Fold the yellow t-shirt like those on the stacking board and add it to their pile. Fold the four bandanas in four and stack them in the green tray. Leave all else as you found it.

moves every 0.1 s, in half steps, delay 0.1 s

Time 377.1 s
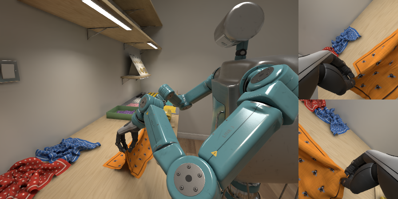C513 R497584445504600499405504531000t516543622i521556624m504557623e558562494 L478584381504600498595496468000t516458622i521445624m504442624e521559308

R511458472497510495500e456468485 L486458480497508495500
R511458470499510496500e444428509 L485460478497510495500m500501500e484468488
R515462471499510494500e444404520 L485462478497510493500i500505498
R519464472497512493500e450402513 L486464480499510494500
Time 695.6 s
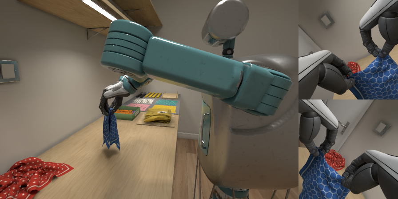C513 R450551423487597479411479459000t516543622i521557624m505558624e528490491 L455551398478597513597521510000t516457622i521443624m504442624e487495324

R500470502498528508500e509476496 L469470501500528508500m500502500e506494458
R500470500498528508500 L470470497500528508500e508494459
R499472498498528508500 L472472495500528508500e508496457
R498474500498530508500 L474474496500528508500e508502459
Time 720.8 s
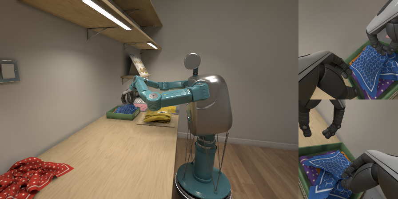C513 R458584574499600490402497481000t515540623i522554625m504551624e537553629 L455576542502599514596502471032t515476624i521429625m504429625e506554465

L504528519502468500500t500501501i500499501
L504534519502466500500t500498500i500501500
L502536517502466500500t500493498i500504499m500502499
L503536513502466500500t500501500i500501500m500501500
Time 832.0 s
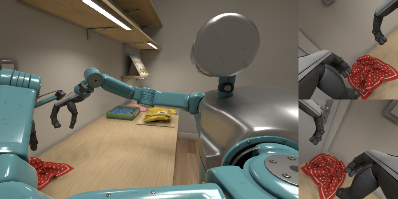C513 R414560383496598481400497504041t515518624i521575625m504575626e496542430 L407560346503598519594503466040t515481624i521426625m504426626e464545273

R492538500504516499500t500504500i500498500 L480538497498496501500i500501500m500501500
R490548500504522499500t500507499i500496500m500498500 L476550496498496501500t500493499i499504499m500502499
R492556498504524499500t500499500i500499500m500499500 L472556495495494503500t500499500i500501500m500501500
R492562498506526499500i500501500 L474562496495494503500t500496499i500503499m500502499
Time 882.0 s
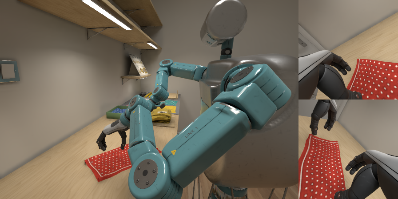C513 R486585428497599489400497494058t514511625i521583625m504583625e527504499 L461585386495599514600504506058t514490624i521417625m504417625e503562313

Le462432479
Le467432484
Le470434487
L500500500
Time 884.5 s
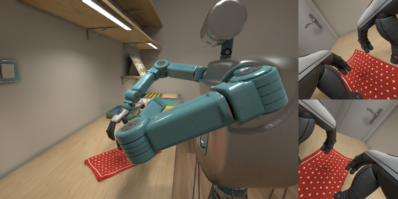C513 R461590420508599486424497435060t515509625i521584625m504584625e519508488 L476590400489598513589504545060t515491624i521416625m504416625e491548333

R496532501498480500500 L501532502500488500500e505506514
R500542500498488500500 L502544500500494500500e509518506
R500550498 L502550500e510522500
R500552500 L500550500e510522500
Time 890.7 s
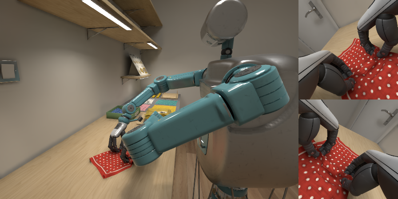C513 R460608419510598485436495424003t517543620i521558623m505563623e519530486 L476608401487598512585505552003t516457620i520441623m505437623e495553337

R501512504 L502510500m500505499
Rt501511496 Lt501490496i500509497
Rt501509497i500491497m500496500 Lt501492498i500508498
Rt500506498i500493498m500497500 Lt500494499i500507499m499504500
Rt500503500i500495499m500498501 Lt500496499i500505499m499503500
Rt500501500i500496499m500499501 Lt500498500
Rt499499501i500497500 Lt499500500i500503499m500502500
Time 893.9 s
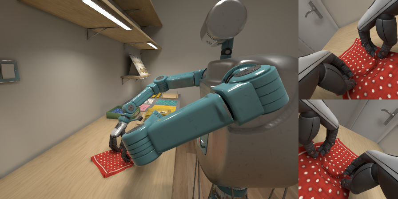C513 R460608419510598486436496424001t516542622i521558624m504558624e519530486 L477607401487598512585504552003t516459622i521443624m504441624e495553337

R500478500i499495499 L500478500
R502476500 L500476498
R500474500 L500474498m500503499
R500474500t500507498m500498500 L500474500
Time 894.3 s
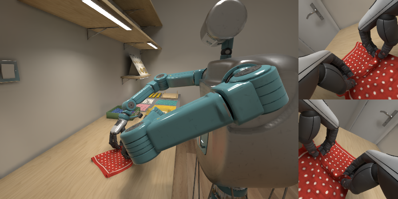C513 R461603420510598486436496424001t516542622i521557624m504558624e519527487 L477603400487598513585504552002t516459623i521442624m504441624e494551337

R500472500i500495498 L500474500
R500474500i500494498 L500474500i500506498
R500474500m501497499 L500472500e489480502
R500474500t501508497 L498474500e487472503
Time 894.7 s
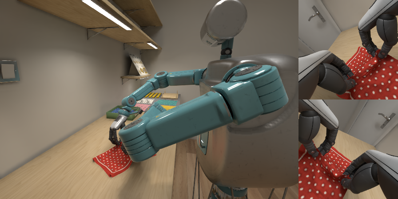C513 R461598419510598486436496424001t516542623i521557624m504558625e519523489 L477597400487598513585504552002t516459623i521442624m504441624e493549336

R500476500 L500478500e487474503
R500480500m500497499 L500480500e489478504
R500486500 L500486500e491480504
R498490500 L500490500e493482503
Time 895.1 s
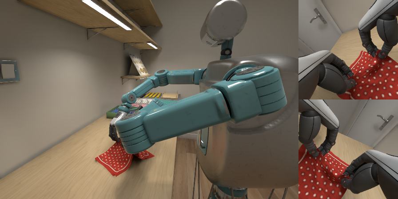C513 R460593419510598486436496424001t516542623i521557624m504558625e519520490 L477592400487598513585504552002t516459623i521442624m504441624e490544337

R500496500 Le498488501
hold
hold
hold
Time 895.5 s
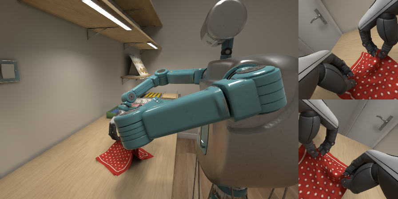C513 R460592419510598486436496424001t516542623i521557624m504558625e520519490 L477591400487598512585504552002t516459623i521442624m504441624e489542337

hold
R500494500 L500494500
R500488500 L500488500e493482503
R500478500 L500480500e488466505
R500472500 L500472500e486456507
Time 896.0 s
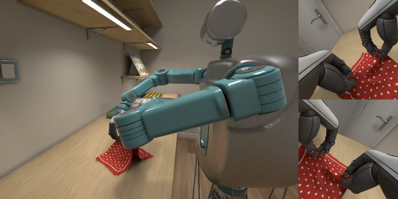C513 R460591419510598486436496424001t516542623i521557624m504558625e520519490 L477590400487598512585504552002t516459623i521442624m504441624e489540337

R500462500e501472502 L500464500e486452505
R500458500e503468503 L500458500e488448505
R500454500 L500454500e490446506
R500454500 L502456500e491444504
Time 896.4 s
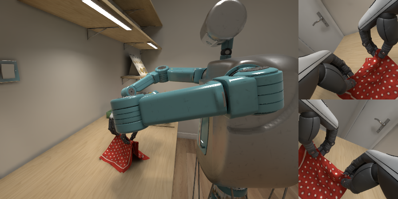C513 R460583420510598486435496424001t516542623i521557624m504558625e520513491 L477583400487598513585504552002t516459623i521442624m504441624e486530338

R498454500 L500456500e493444504
R498454500 L500456500e495442503
R498456501498506501500 L496456499498506501500e499438504
R497458503497514505500 L492458500497514505500e499434494
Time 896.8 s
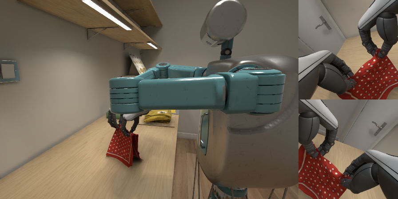C513 R460574419510598486435496424001t516542623i521557624m504558625e521508492 L477574400487598513585504552002t516459623i521442624m504441624e485519339

R492460506496518507500 L486460499496518507500e502436490
R488462505494518507500 L478462499496518507500e502450484
R484466506495518505500 L472464497497518505500
R482470508497516505500 L467468498497516505500
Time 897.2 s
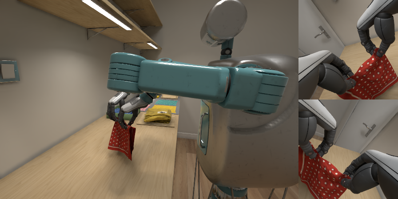C513 R458565420504598482428490432001t516542623i521557624m504558625e524501493 L474566400484598512590510542002t516459623i521442624m504441624e485506337

R480470506497516505500 L466470498496516507500
R482474506497514505500 L464474498496514507500
R482478506497512505500 L466478496499514506500
R484482506497512503500 L472482497499512504500
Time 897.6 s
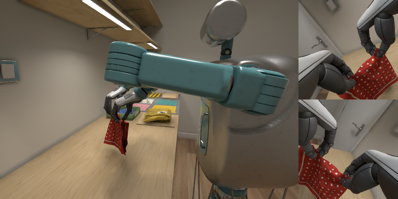C513 R454559421498598479421486441001t516542623i521557624m504558625e525496493 L467559400481598511594515531002t516459623i521442624m504441624e485502333

R487488503497508503500 L480486499499508504500
R493492503500506502500 L486490499500504502500
R495496503
L498500500
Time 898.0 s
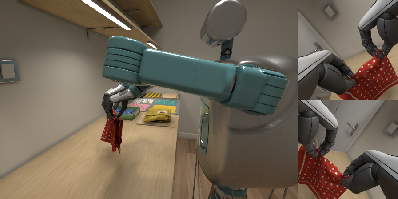C513 R452556422495597478417483446001t516542623i521557624m504558625e525494493 L462556399480597511595517525002t516459623i521442624m504441624e485500329

hold
hold
L500500500
hold
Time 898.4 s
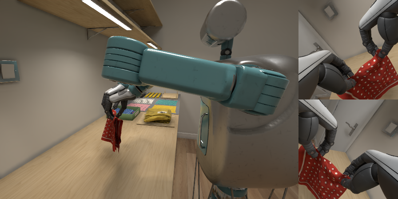C513 R451556423495597478417483446001t516542623i521557624m504558625e525493493 L462556399480597512595517525002t516459623i521442624m504441624e485500329

hold
hold
hold
hold
hold
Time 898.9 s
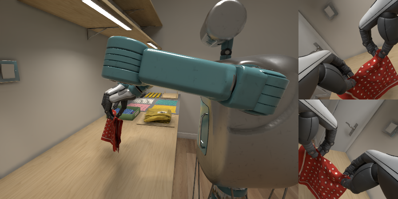C513 R451556423495597478417483446001t516542623i521557624m504558625e525493493 L462556399480597512595517525002t516459623i521442624m504441624e485500329

hold
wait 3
R500498500500502502500 L498498500500504502500
R500496502500506502500 L494494501500506502500
R500492502500510502500 L489490502499510504500
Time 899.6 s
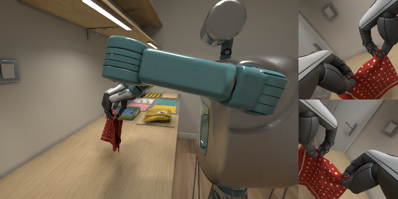C513 R451556423494597478417483447001t516542623i521557624m504558625e525493493 L461556399479597512596518524002t516459623i521442624m504441624e485500329

R499488504499512504500 L487488501499514504500e504486484
R499486504499516506500e508472494 L484486500499518504500
R499484504499520506500e510484502 L481484502501520506500
R499484504499522506500e506504510 L479484503501520506500
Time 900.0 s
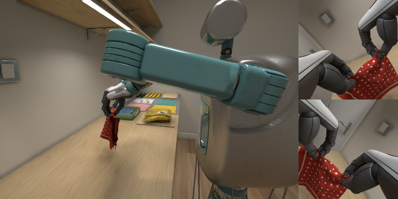C513 R451553423489597478413480456001t516542623i521557624m504558625e527487491 L458553400478597513597520513002t516459623i521442624m504441624e486498326

R497482505499522506500e505508512 L477482503499520506500
R497482505499520506500 L477480503499522506500
R499482506501520506500 L479482501501522506500
R499482504501522506500 L479482501501520506500
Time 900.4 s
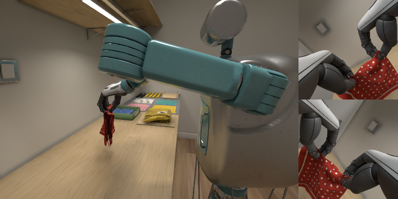C513 R450550424481596479408476470001t515542623i521557624m504558625e528488493 L454550400476596516597525498002t516459623i521442624m504441624e487497321

R497482503499522506500 L479482503501520506500
R497482503498520508500 L479482503501522506500
R497482503498520508500 L479482503501522506500
R497482503499522506500 L477482501501520506500
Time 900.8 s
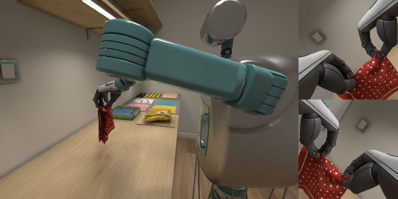C513 R449546425474595482406471484001t515542623i521557624m504558625e529489494 L449546401474595520594529484002t516459623i521442624m504441624e488497315

R497482503499520506500 L477482501501520506500
R499486504499518504500 L481484502501520506500
R499488504499516504500 L485488503499516506500e505492487
R500490502501512504500 L487492501499510504500
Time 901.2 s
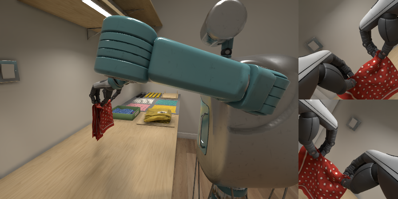C513 R449542426468594485405467498001t515542623i521557625m504558625e528489493 L445542402473593524590533470002t516459623i521442624m504441624e489497310

R500494502501508502500 L492494500500508502500
hold
hold
hold
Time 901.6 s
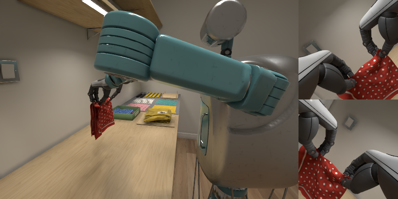C513 R449541427466593487406466502001t515542623i521557625m504558625e527488492 L443541402473593525588534466002t516459623i521442624m504441624e489496309

hold
L500500500
B500498500
B500492500
B500483500
B500475500
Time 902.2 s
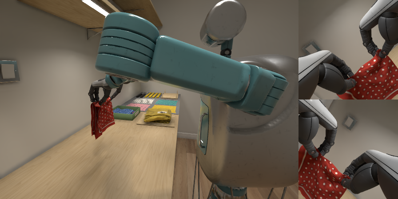C513 R449541428466593488406466502001t515542623i521557625m504558625e528488494 L444541403473593525588534466002t516459623i521442624m504441624e490496310

B500469499
B500462499
B499456500
B499450500
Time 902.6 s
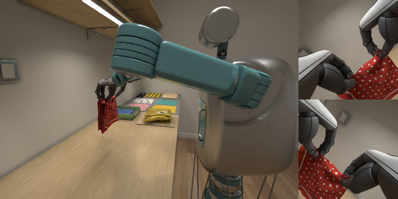C513 R452541443466593488406466502001t515542623i521557625m504558625e530488507 L447541418473593525588534466002t516459623i521442624m504441624e492496324

B500445499
B500441499
B500437499
B499434500
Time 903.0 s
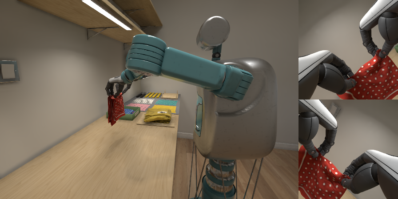C513 R457541468466593487406466503001t515542623i521557625m504558625e535488530 L451541443473593525588534466002t516459623i521442624m504441624e496496347

B499432500
B500430499
B500429499
B499429499
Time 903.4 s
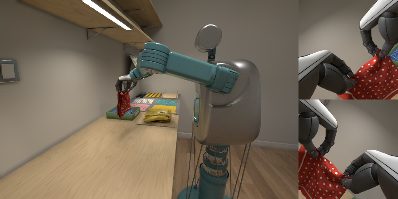C513 R463541498466593488406466503001t515542623i521557625m504558625e541488560 L458541473473593525588534466002t516459623i521442624m504441624e502496377

B499430499
B500432499
B500434500
B500437500
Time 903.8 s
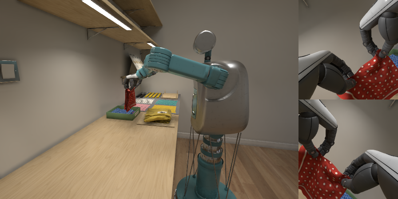C513 R469541529466593488406466503001t515542623i521557625m504558625e548488590 L464541504473593525587534466002t516459623i521442624m504441624e508496407

B499441499
B499446499
B500451499
B500457500
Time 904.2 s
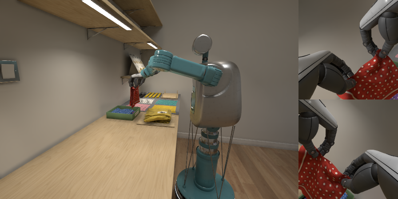C513 R475541554466593488406466503001t515542623i521557625m504558625e553488616 L469541529473593525587534465002t516459623i521442624m504441624e514496433

B500463500
B500469500
B500476499
B500484500
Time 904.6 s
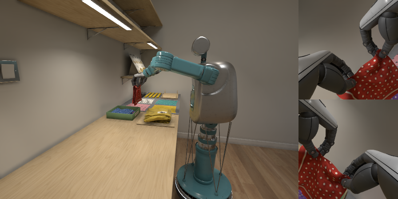C513 R478541569466593488406466503001t515542623i521557625m504558625e557488633 L472541544473593525587534465002t516459623i521442624m504441624e517496450

B500491500
hold
hold
hold
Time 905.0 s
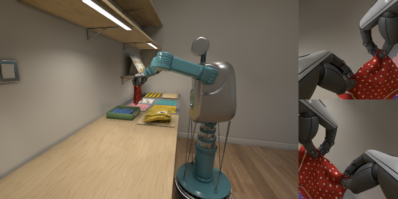C513 R478541573466593488406466503001t515542623i521557625m504558625e558488637 L473541548473593525587534465002t516459623i521442624m504441624e518496455

hold
hold
hold
hold
R500502500 L500502500
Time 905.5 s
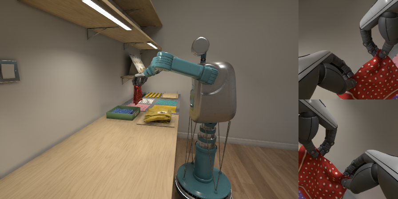C513 R478541572466593488406466503001t515542623i521557625m504558625e558488637 L473541547473593525587534465002t516459623i521442624m504441624e518496454

R498512500e490548514 L500512502e489546495
R498528500e482600524 L498528501e479596493
R496548501500500498500e477632527 L496548499e475626494
R496554501e478636522 L496554499e478630499
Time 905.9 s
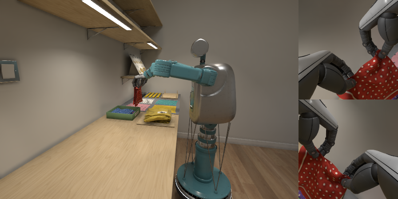C513 R478546572466593488406466503001t515542623i521557625m504558625e556498640 L473545548474593525587534465002t516459623i521442624m504441624e516505454

R500562500e480638514 L500562500500500498500e480632506
R500552502e484614508 L500552500e484610506
R500544500e485594505 L500544502500500500500e486590509
R500538500e485586503 L500538500e486584509
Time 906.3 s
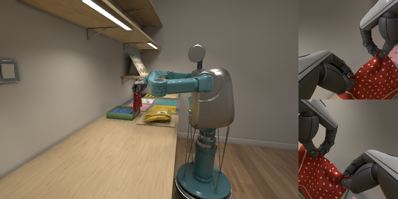C513 R478557573466593488406467503001t515542623i521557625m504558625e552525643 L472557548475593525588533465002t516459623i521442624m504441624e512531454

R502542499e484596500 L502542500e487592511
R502542500e482604496 L502540500e488598516
R502532500e480600491 L502530500500500502500e489594522
R502514499500500502500e483584486 L502514500e492578525
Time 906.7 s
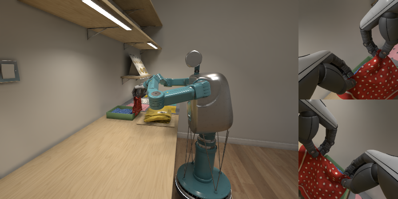C513 R478566573466593488406467503001t515542623i521557624m504558625e548545643 L473565548474593525588533465002t516459623i521442624m504441624e509550457

Re491550487 L502502499e498546518
hold
hold
R500502500
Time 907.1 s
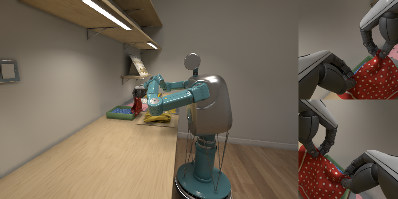C513 R479566572465593488406465503001t515542623i521557624m504558625e546556641 L473566547473593525587534465002t516459623i521442624m504441624e508561460

hold
hold
hold
hold
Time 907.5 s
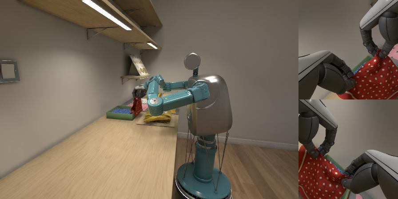C513 R479566572466593488406466503001t515542623i521557624m504558625e546556641 L473566547473593525587534465002t516459623i521442624m504441624e508561460

hold
hold
hold
R494500501 L496502501
